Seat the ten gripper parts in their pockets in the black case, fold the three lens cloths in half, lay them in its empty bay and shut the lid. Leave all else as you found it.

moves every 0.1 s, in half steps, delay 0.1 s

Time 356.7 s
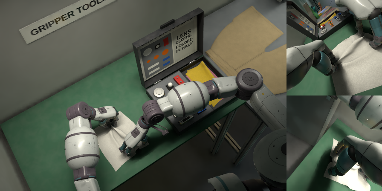C561 R478867378499600500417500445066t521515654i530601655m506601655e605809429 L444868410500600500417500444007t522456652i530430654m506426654e445822292

R491502495t500507500i500493500m500493500
R488502493t500510500i500490500m500490500
R485500493t500503500i500498500m500499500e486490491
R484500491t501510498i500494499m500497499e485490490
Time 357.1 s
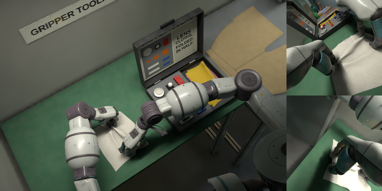C561 R476868376499600500417500445050t521523654i530593655m506593655e603808428 L444868410500600500417500444007t522456652i530430654m506426654e445822292

R485500493t500501500i500497500m500497500e486496491
R486504491t500503500i500496500
R485502493t500505500i500496500m500498500
R484502491t499500500i500499500m500499500
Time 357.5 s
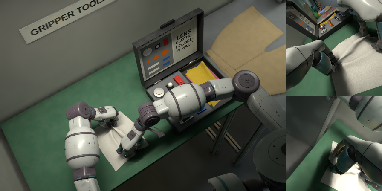C561 R473868374499600500417500445042t522527653i530589655m506590655e600808426 L444868410500600500417500444007t522456652i530430654m506426654e445822292

R484502491t499500500
R488502493t500498500
R493502496
R496500499
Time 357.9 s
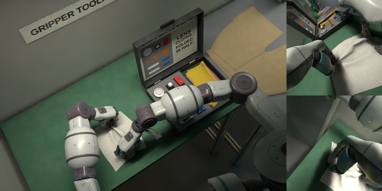C561 R470868373499600500417500445042t521527653i530589655m506590654e598809424 L444868410500600500417500444007t522456652i530430654m506426654e445822292

hold
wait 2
R499496502t500496500i500504500m500503500
R502490501t500493500i500508500m500507500
R503486503502500501500t500493500
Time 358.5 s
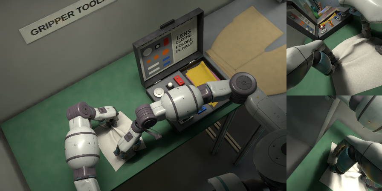C561 R470867373499600500417500445046t521525653i530591655m506591654e598808424 L444868410500600500417500444007t522456652i530430654m506426654e445822292

R506486505
R512490507
R516494509
R517498511
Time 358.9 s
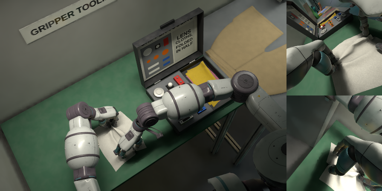C561 R472864374499600501417499445057t521519653i530596655m506596654e600807426 L444868410500600500417500444007t522456652i530430654m506426654e445822292

R514502509e514494509
R510510506
R507516504
R503518503
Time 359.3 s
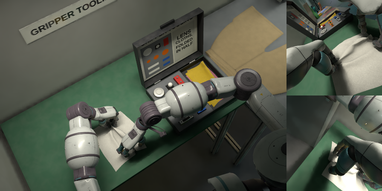C561 R475865375498600501417499445057t521519653i530596655m506596654e603807428 L444868410500600500417500444007t522456652i530430654m506426654e445822292

R500516503
hold
hold
hold
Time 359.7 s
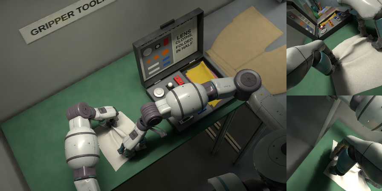C561 R475867376499600501417499445057t521519653i530596655m506596654e603808428 L444868410500600500417500444008t522456652i530430654m506426654e445822292

R500502500
R500506500
hold
R497508500
hold
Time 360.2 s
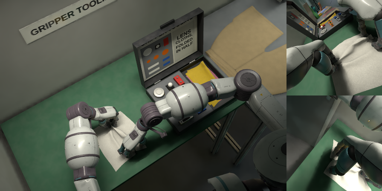C561 R475868375499600501417499445057t521519653i530596654m506596654e603808428 L444868410500600500417500444008t522456652i530430654m506426654e445822292

R499508502
hold
hold
R499506502t500501500i500501500
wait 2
Rt500497500i501505500m500503500
R499508502t500493500i501509500m500507500
Rt500488500i501514500m500510500
Rt500482500i500517500m500511500
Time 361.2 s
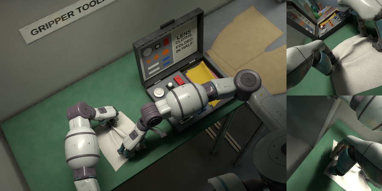C561 R475868375499600501417499445066t521516653i530603654m506602654e603809428 L444868410500600500417500444008t522456652i530430654m506426654e445822292

R499506502t501479500i500519499m500514500
Rt501479498i500519498m500517499
Rt501481497i500513498m500521499
R498506499t500485497i499505500m500522498
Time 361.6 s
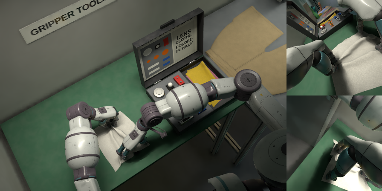C561 R475868376498600501417499445117t522488651i530627653m506622653e603809428 L444868410500600500417500444008t522456652i530430654m506426654e445822292

R498506499500500500500t500498501i499501502m500520499
R499506502t499504502m500514499
R499504502
R499504502500500500500m500501500
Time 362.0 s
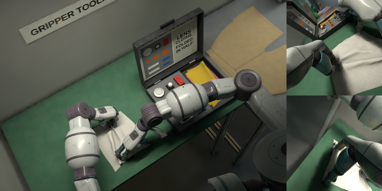C561 R476869376498600501417499445119t522486652i530628654m506638653e603809428 L444868410500600500417500444008t522456652i530430654m506426654e445822292

R497506500t499505502m500497501
Rm500495501
Rt499506502i500498501m500491502
R499506502499500502500t500507502i500494501m500492501
Rt500511503i500492502m500491502
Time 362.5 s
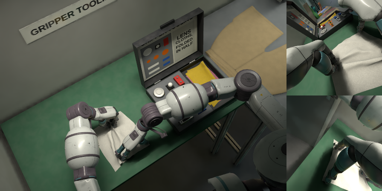C561 R476869375498600501417499445119t521488652i530626655m506633654e603809428 L444868410500600500417500444008t522456652i530430654m506426654e445822292

Rt500512503i500492501m500493501
Rt500509502i500496500 L497508500
Rt500506502i500500499m500499500
R499508502t500503501
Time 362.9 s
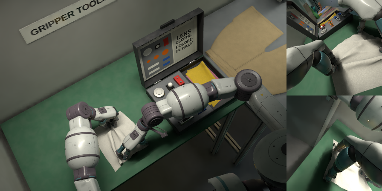C561 R476868375497600500416498445109t521492654i529618657m506625655e604809428 L444868410500600500417500444008t522456652i530430654m506426654e445822292

Rt500501501i500503499m500501500
Rt501500500i500504498
Rt501499500m500501500
R499508502
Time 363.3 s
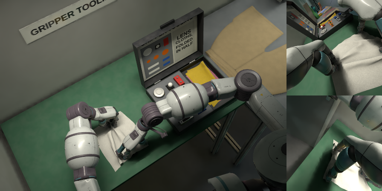C561 R476868375497600500417498445109t521492654i529618657m506626655e604809428 L444868410500600500417500444008t522456652i530430654m506426654e445822292

hold
hold
R499498502
R499492502
R496486499498500499500t500499500m500501500
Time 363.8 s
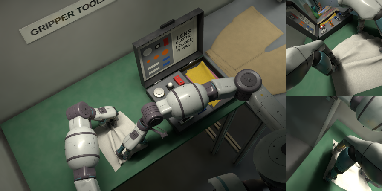C561 R476868375498600500417498445109t521492654i529617657m506626655e604809428 L444868410500600500417500444008t522456652i530430654m506426654e445822292

R494480498t500497499i501510497
R491480495
R488482495500500497500
R482486493i500506498
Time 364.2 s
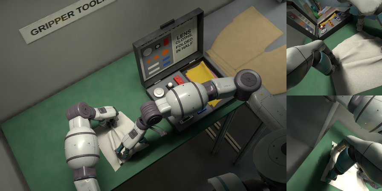C561 R474864375498600500417498445114t521489653i530621656m506627655e602808427 L444868410500600500417500444008t522456652i530430654m506426654e445822292

R478488492
R481492492
R484494494501500498500e488488490
hold
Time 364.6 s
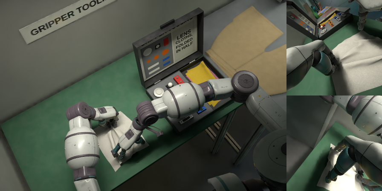C561 R471861373499600500417499445115t521489653i530622656m506627655e598806425 L444868410500600500417500444008t522456652i530430654m506426654e445822292

hold
hold
hold
Rm500498499
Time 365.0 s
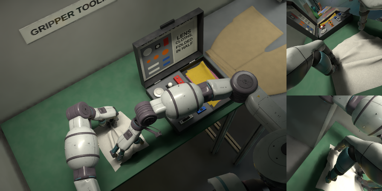C561 R470861373500600500417500445115t521489653i530622656m506627655e598806424 L444868410500600500417500444008t522456652i530430654m506426654e445823292

Ri498506498m500479497
Rt500498500i495507498m500447481
Ri493508497m502435453
Rt500498499m503453445
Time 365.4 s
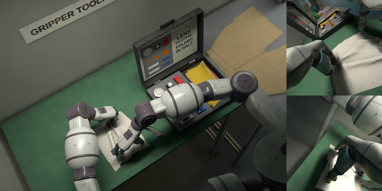C561 R470861373500600500417500445093t521487652i525627654m506574634e598806424 L444868410500600500417500444008t522456652i530430654m506426654e445823292

Ri497502499m502480460
Rm501496483
Rt500499500m500499494
Rm500500498
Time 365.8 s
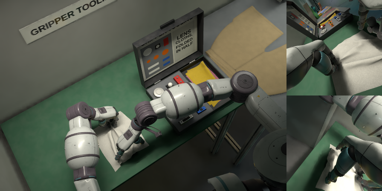C561 R470861373500600500417500445085t521486652i522630653m508554594e598806424 L444868410500600500417500444008t522456652i530430654m506426654e445823292

hold
Rt500509502i499497501
R497504500t500512502i499494502
Rt500511501i500491502
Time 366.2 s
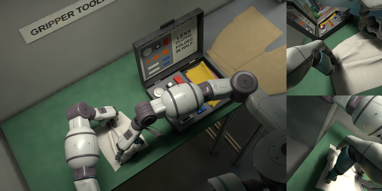C561 R470861373500600500417500445074t521496654i521625654m508554593e597806424 L444868410500600500417500444008t522456652i530430654m506426654e445823292

R497506500t500509500i500490501
R499508502t500509500i500490500
R499508502t500510500i500490500
R499508502t500511500i500490500
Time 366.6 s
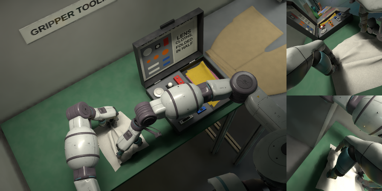C561 R470862373500600500417500445058t522505654i521613655m508554593e597807424 L444868410500600500417500444008t522456652i530430654m506426654e445823292

R500508500t500510500i500489500
R498508499t500509500i500490500
R497506500t500509500i500490500
R499506502t500499500i500499500
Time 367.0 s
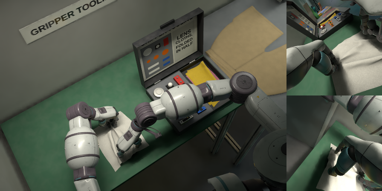C561 R470864372500600500417500445040t522517654i521600655m508554593e597807424 L444868410500600500417500444008t522456652i530430654m506426654e445823292

R499506502t500506499i501492499m500500498
Rt500499500i500498500m500500499
Rt500503500i500496500m500500501
Rt500504500i500496500m500500501
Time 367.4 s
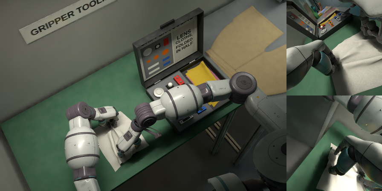C561 R470864373500600500417500445036t522519653i522596655m508554592e597808424 L444868410500600500417500444008t522456652i530430654m506426654e445823292

Rt500513498i501487498m500500497
Rt500501500i500499500m501500500
Rt500498500i499504500m500500501
hold
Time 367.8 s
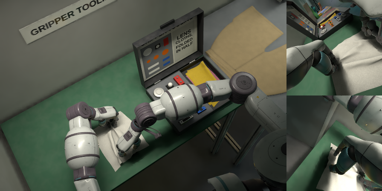C561 R470864373500600500417500445029t522524653i522592654m509554592e597808424 L444868410500600500417500444008t522456652i530430654m506426654e445823292

hold
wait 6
R497504497t500502500i500498500
R492506494t500505500i500496500m500500499
R491512492499500502500t500501500i500499500m500501500
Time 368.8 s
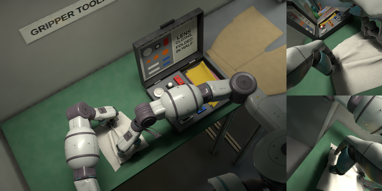C561 R469865372500600500417500445030t522524653i522593654m508554593e596808424 L444868410500600500417500444008t522456652i530430654m506426654e445823292

R492516494t500502500i500498500m500501500
R497520497t500499500i500500501m500500501
R497518500i500499500
R497516500
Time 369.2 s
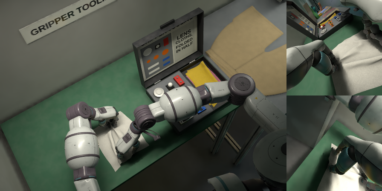C561 R469868371499600500417499445029t522525653i522592655m508555593e596810423 L444868410500600500417500444008t522456652i530430654m506426654e445823292

R499512502
R499510502
R499508502
R499506502i500501500
Rt500499500
Rt499499501
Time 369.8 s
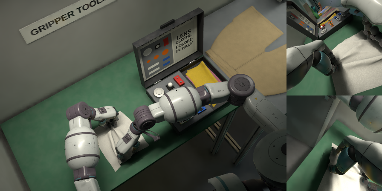C561 R468868371500600500417500445028t522525653i522593654m509554593e596810423 L444868410500600500417500444008t522456652i530430654m506426654e445823292

hold
Rt499498501
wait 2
Rt500503500i500498500
R499506502t500507500i501494501
Rt500510500i501491501
Rt500513499i501489500
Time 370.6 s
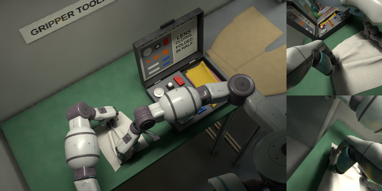C561 R469868371500600500417500445022t522528654i523587656m509554593e596810423 L444868410500600500417500444008t522456652i530430654m506426654e445823292

Rt500501499i501492499
R497506500i501491499
Rt500504499i500496499
Rt501514497i502489497m500500497
